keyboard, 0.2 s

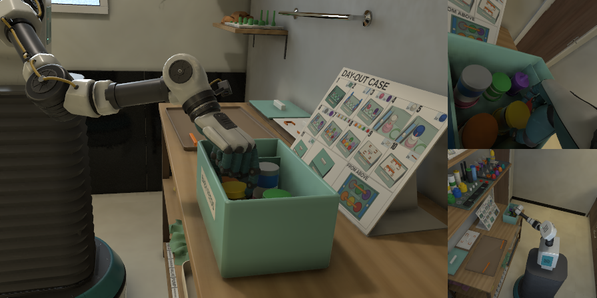R 33 310 664, 3 99 -11, 81 -9 -59, 33, tips 14 13 124, 15 78 125, 7 45 63, -10 43 56, -22 42 51. Base. Camera 1186, 2 34 94, 100 -4 0

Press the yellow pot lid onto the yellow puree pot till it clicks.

> f8 k1 x15
